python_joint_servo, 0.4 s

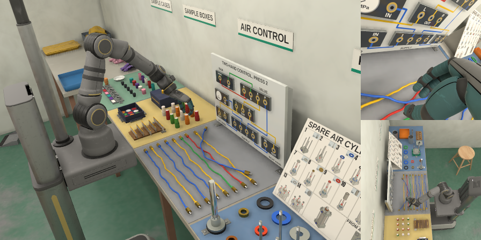R joints -22 17 -6 119 126 -44 -56, 478 22 159, 14 5 -99, 44 -90 2, 22, tips 12 22 105, 18 57 105, 4 57 105. Torso joints 581. Base. Camera -108 -1256 881, 35 81 -48, 88 -45 -12
arm.servo_j([-0.385, 0.297, -0.097, 2.073, 2.191, -0.772, -0.974])
arm.gripper.move(0.022)
arm.move_thumb(0.012, 0.022, 0.105)
arm.move_index(0.018, 0.057, 0.105)
arm.move_middle(0.004, 0.057, 0.105)
torso.move(0.581)
base.move(0.000, 0.000, 0.000)

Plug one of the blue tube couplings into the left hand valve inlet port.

arm.servo_j([-0.330, 0.686, -0.046, 1.716, 2.154, -0.690, -1.166])
arm.move_index(0.018, 0.056, 0.105)
